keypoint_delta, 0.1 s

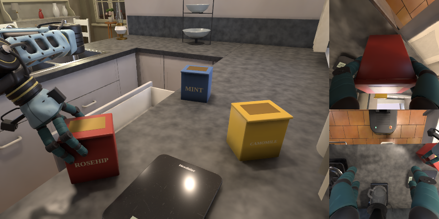R -322 87 160, 0 100 0, 52 0 85, 112, tips 19 -66 131, 19 66 131, -19 66 131, -19 -66 131. L -204 282 399, 49 87 11, -22 0 98, 86, tips 19 54 131, 19 -48 133, -19 -55 131, -19 55 131. Camera 1283, -1 46 89, 100 2 0

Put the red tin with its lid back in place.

R500500500499500500499500500 L500502500499501505500501496t500503500i500497500m500498500r500503500
